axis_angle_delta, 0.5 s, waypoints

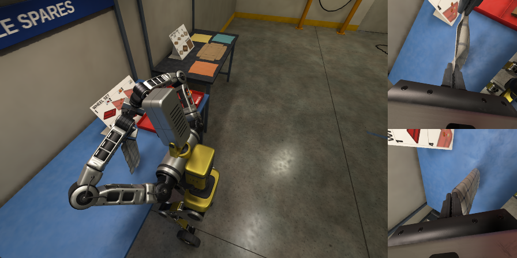R 362 -37 328, 45 24 -86, -78 -36 -51, 2. L 312 78 318, 46 -18 -87, -85 -38 -37, 3. Base. Camera -219 475 1005, 25 -63 -74, -93 -37 0

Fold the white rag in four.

right position: 1.6 1.9 -3.5; rotation: 0.08 0.41 0.91 4.6; gripper: 0.0
left position: 0.7 1.5 -3.4; rotation: 0.22 0.41 0.88 5.2; gripper: 0.0
base: 0.0 0.0 0.0
